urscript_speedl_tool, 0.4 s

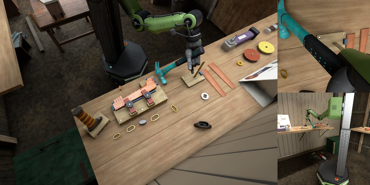R 251 611 412, -2 42 -91, 44 82 37, 73, tips 12 -13 122, 15 106 124, 6 44 74, -10 41 68. Base. Camera 1623, -1 90 43, 100 1 0

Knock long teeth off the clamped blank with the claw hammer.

speedl(in_tool([0.003, -0.013, 0.046, -0.05, 0.23, 0.14]), a=5)
rq_move(69)
set_thumb([0.009, 0.002, 0.003])
set_index([0.000, 0.000, 0.000])
set_middle([0.000, 0.000, 0.000])
set_ring([0.002, 0.000, -0.002])
set_base([0.000, 0.000, 0.000])
